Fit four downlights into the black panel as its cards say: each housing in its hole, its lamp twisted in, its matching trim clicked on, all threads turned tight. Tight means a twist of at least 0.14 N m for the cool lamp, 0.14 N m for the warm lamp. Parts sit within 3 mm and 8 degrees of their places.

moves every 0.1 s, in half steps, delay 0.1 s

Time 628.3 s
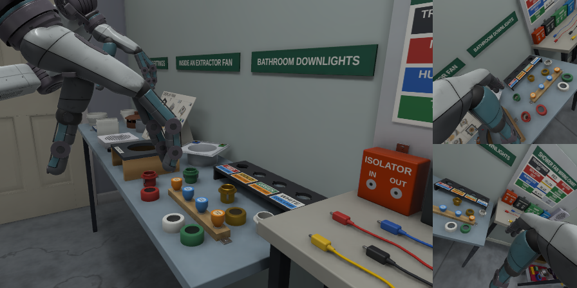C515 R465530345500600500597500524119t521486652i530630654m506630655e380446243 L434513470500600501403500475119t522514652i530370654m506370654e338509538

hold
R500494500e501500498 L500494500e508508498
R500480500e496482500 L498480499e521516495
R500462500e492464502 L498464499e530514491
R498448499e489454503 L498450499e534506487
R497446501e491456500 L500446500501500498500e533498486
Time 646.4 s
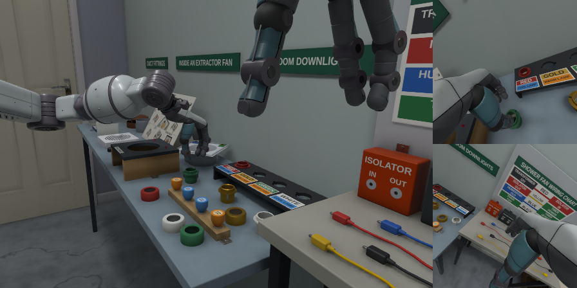C515 R522506318500600500586500551119t521486652i530630654m506630655e460458196 L480570484502600503438504422044t521474653i530410654m505409654e355538498

hold
hold
hold
hold
L500516500t500498499i500501500m500501500
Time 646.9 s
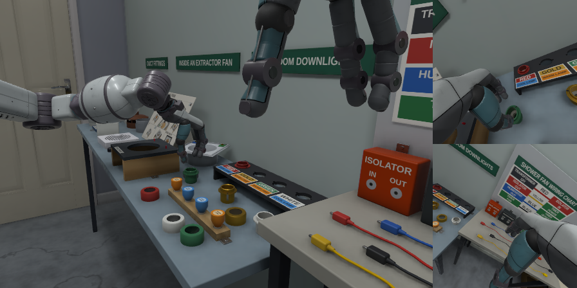C515 R522506318499600500586501551119t521486652i530630654m506630655e460458196 L479570484502600503437503423044t521474653i530410654m505409654e353538498

L500532500t500495499i500504500m500504500
L498542499t500495500
L498536499i500504500m500504500
L500526500t500497500i500504500m500504500
L500518500t500497500i500504500m500504500
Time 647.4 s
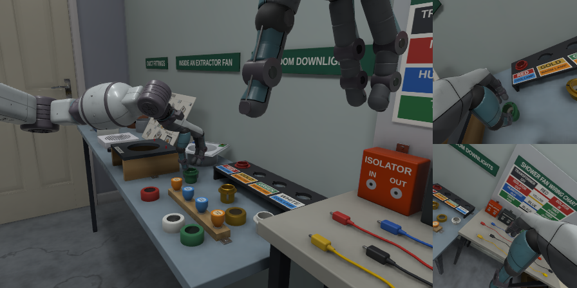C515 R522506318499600500586501551119t521486652i530630654m506630655e460458196 L479578484501600503437503423034t522469653i530415654m506414654e352540497

Lt500496500i500504500m500504500
Li500504500m500504500
Lt500502500i500504500m500504500
Li500504500m501500500
Li500504500m500499500
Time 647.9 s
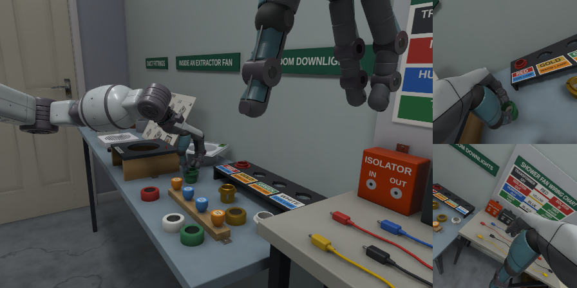C515 R522506318500600500586500551119t521486652i530630654m506630655e460458196 L479579484502600503437503423027t522468653i530421654m506420654e352541497

Li500504500
Li500505500
Li500505500
Li500505500
Li500506500
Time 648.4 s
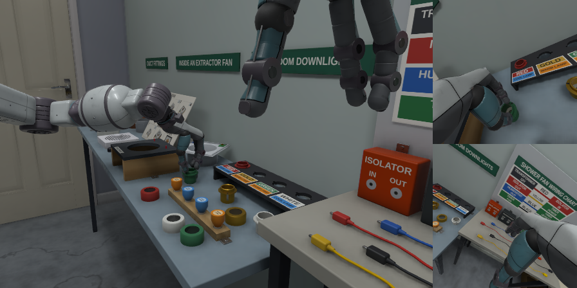C515 R522506318500600500586500551119t521486652i530630654m506630655e460458196 L479579484502600503437503423027t521469653i530426655m506418654e352541497

Li500507499
L500492500i500508499
L503472499499502502500t500495500i499503499m500501500
L515454492499508502500t501491498i499504498m500503499e520482506
L536446483500518500500t501487498i499506498m500505499e533480506
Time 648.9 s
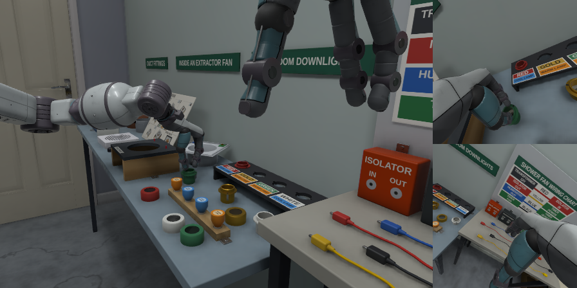C515 R522506318499600500586501551119t521486652i530630654m506630655e460458196 L479576484501600502436503423020t521467653i530434654m506419654e352540497

L559450470500528500500t500500501i500500501m500501501
L577458462500534500500t499500502i500500502m500502501
L589468457499538502500t499499501m500504500
L594480455500540500500t500494500i500501500m500506500
L595490453500538500500t500493500m500505500e579500483
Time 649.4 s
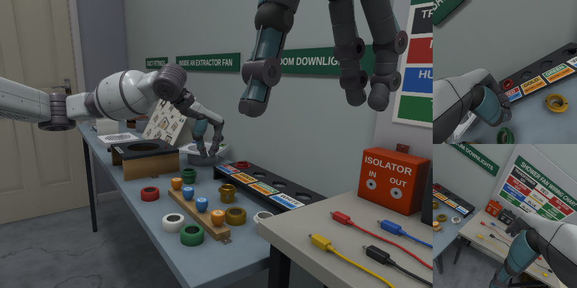C515 R522506318500600500586501551119t521486652i530630654m506630655e460458196 L496565475500600502418501443010t521460653i529436655m506425654e366538497

L595496453498538499500t500494500m500505500e578500481
L595498453498538499500t500495500m500505500e578500478
L595502453498538499500t500495500m500505500e580502473
L596500452501538498500t500495500m500505500e581498471
L596500452501538498500t500495498i500503498m500501499
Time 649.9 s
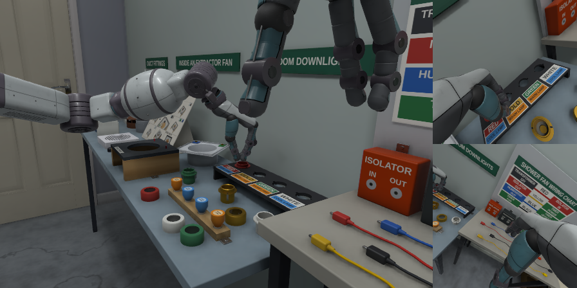C515 R522506318500600500586501551119t521486652i530630654m506630655e460458196 L523564462500600501403500477000t522452654i529435655m506433655e391538490

L593502452500538500500t501491497i500506498m500502499
L592500456498538499500t500496499i500503499
L581500464499532497500m500501500
L562500472499524497500
L537502481501516498500
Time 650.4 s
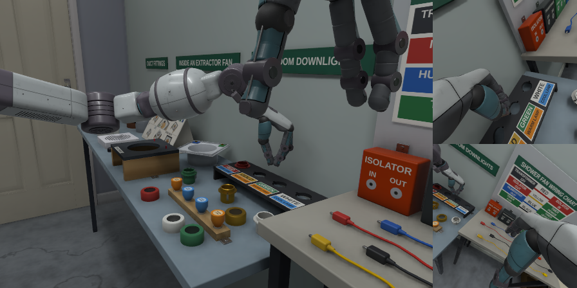C515 R522506318500600500586501551119t521486652i530630654m506630655e460458197 L542564452500600501400500504000t521450653i530435655m506435654e408536482

L516500491
hold
hold
hold
Lt500497499i500502499
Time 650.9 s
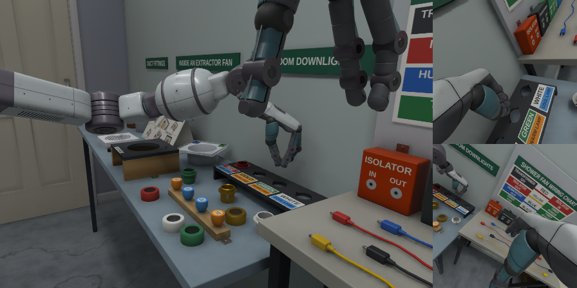C515 R522506318500600500586500551119t521486652i530630654m506630655e460458196 L546564451500600501400500510000t521450653i530435655m506435654e413536479

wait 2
L479502509500494500500t500499499i500502499m500499500
L456504522500486500500t500508500i500493500m500491501e456502527
L429508535500480500500t500520500i500478502m500484500
L415508541498476499500t500523500i500478500m500480500
L404512544498472499500i500484499m500483500
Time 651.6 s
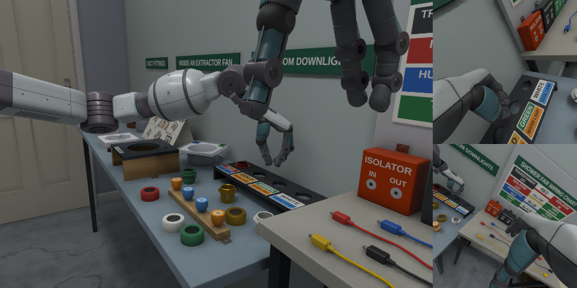C515 R523506318499600500586500551119t521486652i530630654m506630655e460458196 L538565454501600502400500501011t521458653i530426656m505426654e405537483

L400510547498470499500
L400512547499470502500
L401512545499470502500m500499500e405498533
L401510545500470500500e407492530
L400510547500470500500
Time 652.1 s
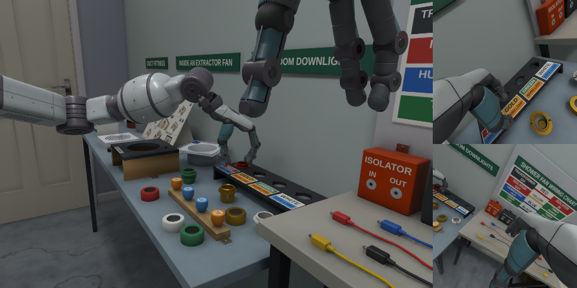C515 R522506318499600500586500551119t521486652i530630654m506630655e460458196 L514568465502600501403502476044t521474653i530410655m505409654e381540493

L400510547499472502500
L402510548501472503500
L406510545502472501500
L410510541500472500500e414480513
L428508534499478502500
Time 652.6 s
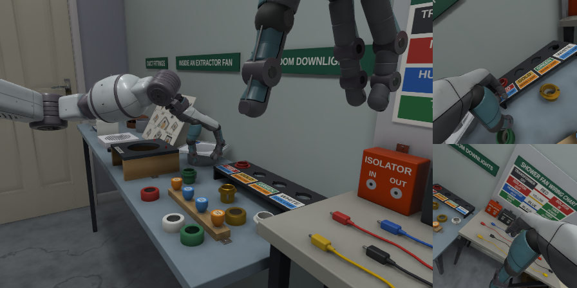C515 R522506318499600500586500551119t521486652i530630654m506630655e460458196 L486570478502600502413503450044t521474653i530410655m505409654e352537498

L448504525499484502500
L474504511
hold
hold
L502500501
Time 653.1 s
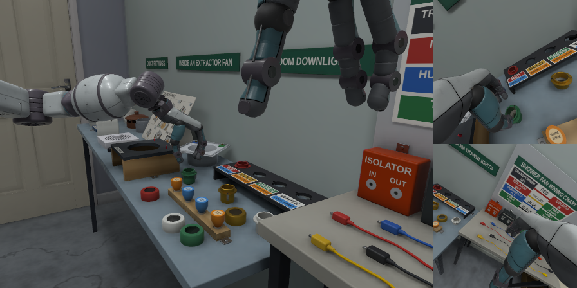C515 R522506318499600500586500551119t521486652i530630654m506630655e460458196 L477571482502600502419503442044t521474653i530410655m505409654e345535499

hold
hold
L500516500t500499500i500502500m500501500
L499532502502500501500t500495500i500505500m500505500
L499542502i500505500
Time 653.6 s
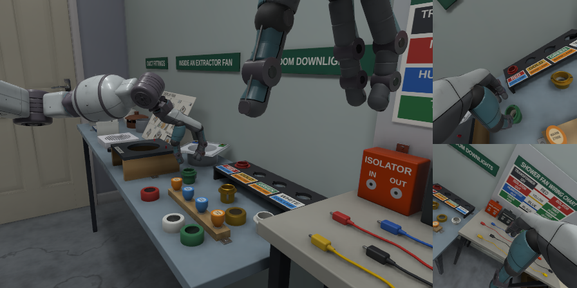C515 R522506318500600500586500551119t521486652i530630654m506630655e460458196 L477574482501600502418502442041t521473653i530412655m505411654e345536499

L499536502i500505500m500505500
L500526500t500497500i500505500m500505500
L500516500t500497500i500505500m500505500
Lt500497500i500505500m500505500
Lt500502500i500501500m500505500
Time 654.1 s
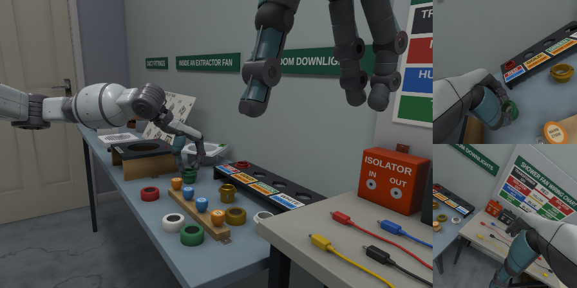C515 R522506318500600500586500551119t521486652i530630654m506630655e460458196 L477580483501600503418502442029t521468653i530419655m505419654e344538498

Lm500505500
L500504500i500499500m500505500
Lt500499500i500501500m501500500
Lt501493499i500504499m500500499
Lt501492499i500505499
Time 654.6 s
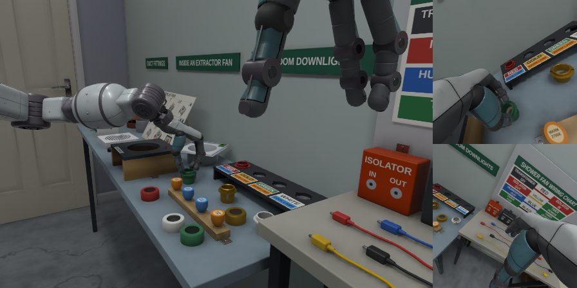C515 R522506318500600500586500551119t521486652i530630654m506630655e460458196 L477580483501600503419503442029t521470653i530420655m506423655e344538498

Lm500502499
hold
Lt500494499i500504499
Lt500493499m500503499
L500502500i500505499
L500500500t501492498m500504499
L500498500t501492498i499505498
Lt501493499
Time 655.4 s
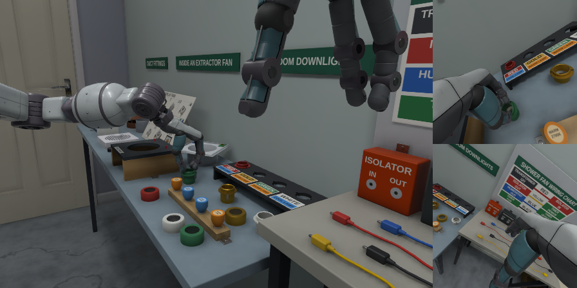C515 R522506318500600500586500551119t521486652i530630654m506630655e460458196 L477579482501600502419502442018t522463652i530425654m505423654e344538498

Lt500496499i500502499
Lt500498500i500501500m500502499
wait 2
L500500500
L500498500
hold
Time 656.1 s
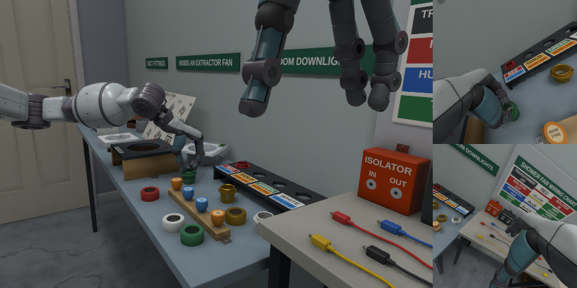C515 R522506318500600500586500551119t521486652i530630654m506630655e460458196 L477579482501600502418502442018t522463652i530425653m505424654e344538498

hold
hold
Lt500497499
hold
hold
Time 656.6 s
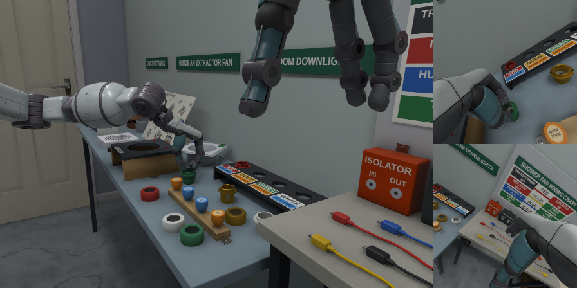C515 R522506318500600500586500551119t521486652i530630654m506630655e460458196 L477579482501600503418502442018t522463652i530425653m505424654e344538498

L500498500t500496499i500502499
hold
hold
L500498500
hold
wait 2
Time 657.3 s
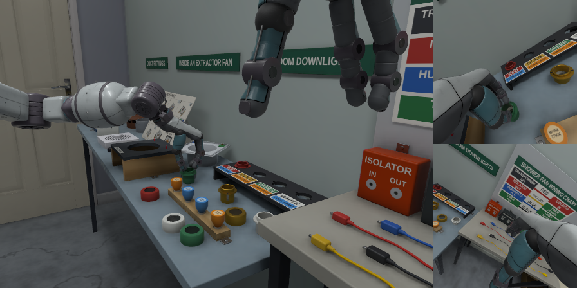C515 R522506318500600500586500551119t521486652i530630654m506630655e460458196 L477579482501600503419502442018t522463652i530425653m505424654e344537498

L501480498
L506460497501502498500e509484505
L527448487501512498500t501495499e527484505
L548454478500522500500m501503499e546492502
L572462466499532502500t501494498i500503499e569502498
L587468460499536502500e582504494
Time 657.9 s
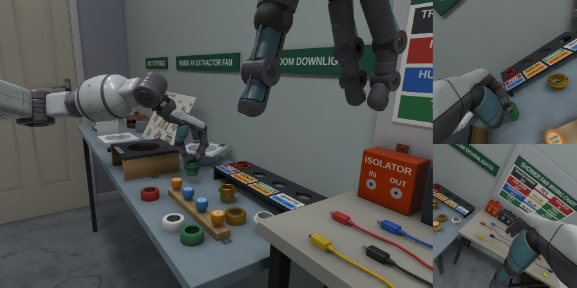C515 R522506318500600500586500551119t521486652i530630654m506630655e460458196 L482570480502600503414503448018t522463652i530425653m506424654e349535499

L594476455499538502500
L596484456500538500500t500496500i500503500m500503500
L596492456500540500500i500502500m500502500
L596498456500540500500t499506502i500495502m500500501
L597500454500538500500t499503502i500498502m500502501
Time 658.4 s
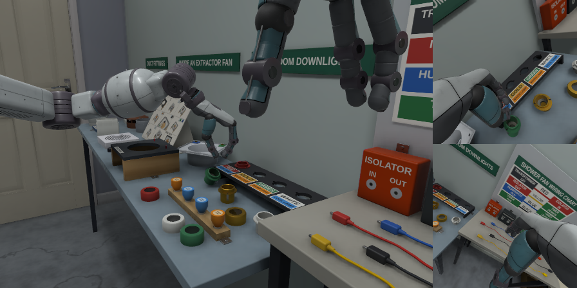C515 R522506318500600500586501551119t521486652i530630654m506630655e460458197 L507565469500600502402501483007t523456651i530430652m506428653e377537494

L596500456501536498500t499500502m500503501e592498472
L566500470501526498500i500503500m500504500
Lt500495500i500504500m500505500
L500500500t500495500i500504500m500505500
Lt500495500i500504500
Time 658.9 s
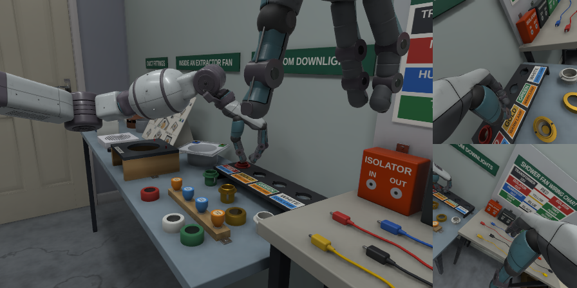C515 R523506318499600500586501551119t521486652i530630654m506630655e460458196 L523565461500600502400500504004t522456653i530430654m506433654e390537490

Lt500496500i500505500
Lt500495500i500504500
Lt500499500i501500500
L495500504500504500500t500502500i500497500m499497500
L486502509500512500500t500510500i500488501m499489501
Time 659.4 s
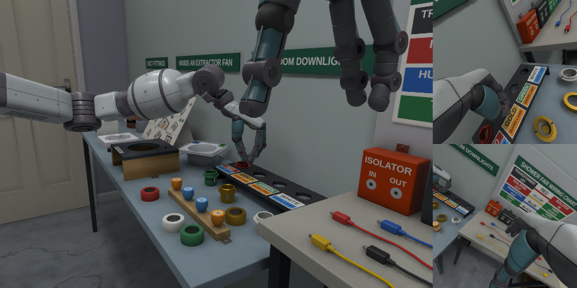C515 R522506318499600500586501551119t521486652i530630654m506630655e460458196 L523565461501600502400501504000t522451653i530433655m506435654e390537491

L475504516500522500500t500517500i500482500m500485500
L466508521500530500500t500517500i500483500m500485500
L460510524498536499500m500488500
L460510524498538499500
L459510526500538500500
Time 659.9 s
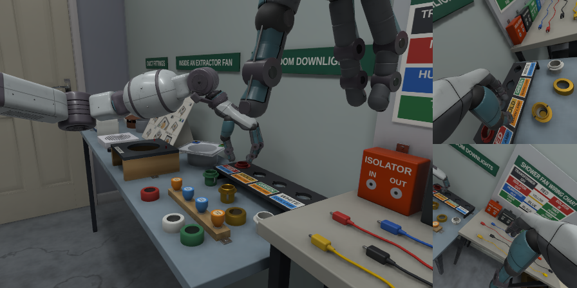C515 R522506318499600500586500551119t521486652i530630654m506630655e460458196 L516566465502600501404501527036t522470653i530413655m506415655e381537493

L459508526500538500500
L459510526499538502500
L459510526499538502500
L459510526499538502500e483494507
L459510526499538502500
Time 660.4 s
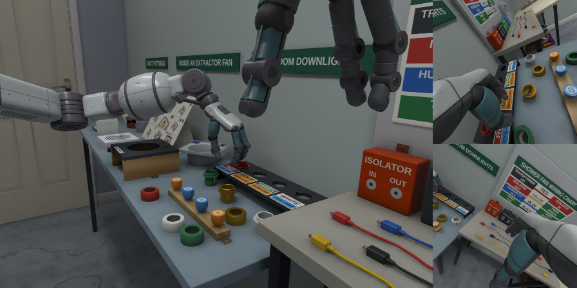C515 R522506318499600500586500551119t521486652i530630654m506630655e460458196 L505569472502600501418501558038t522471653i530413655m505413655e375537495

L459508526499536502500
L461510522499536502500
L466508521499530502500
L476506515499524502500
L485504510499514502500
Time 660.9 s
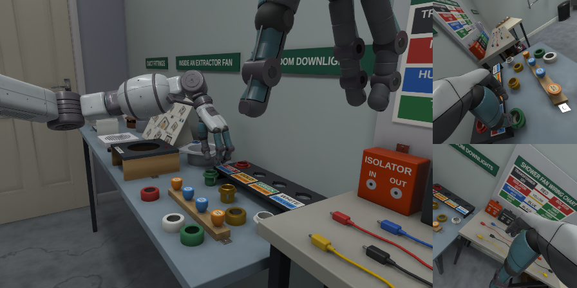C515 R522506318500600500586500551119t521486652i530630654m506630655e460458196 L496571477502600499439502579038t522471653i530413655m505413655e373537496

hold
hold
hold
L500516500502500501500t500497500i500504500m500503500
L499534502t500494500i500507500m500506500
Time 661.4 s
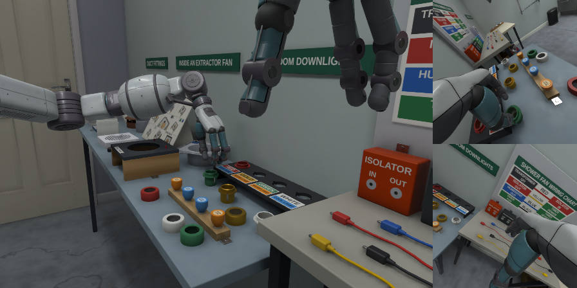C515 R522506318500600500586500551119t521486652i530630654m506630655e460458196 L495571478502600499442502582038t522471653i530413655m505413655e373537496

L497542501
L499536502t500495500i500507500m500506500
L500524500t500496500i500507500m500506500
L500516500t500496500i500507500m500506500
L500510500t499496500i500507499m500505500
